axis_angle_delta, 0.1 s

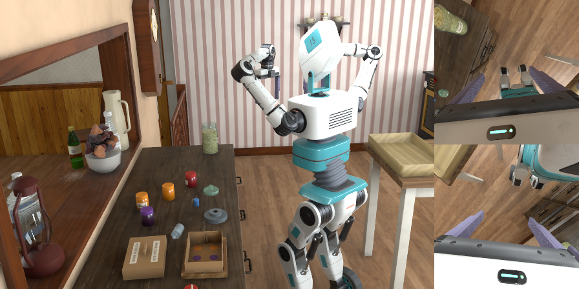R 293 -230 295, 0 0 -100, 0 100 0, 128. L 367 58 301, 0 0 -100, 0 -100 0, 128. Base. Camera -1199 1503 837, 77 -54 -35, -59 -81 -5

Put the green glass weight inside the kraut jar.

right position: 0.1 0.0 0.0; rotation: 0.05 1.00 -0.01 0.2
left position: 0.1 0.0 -0.1; rotation: -0.04 1.00 0.02 0.2
base: 5.1 0.0 0.0
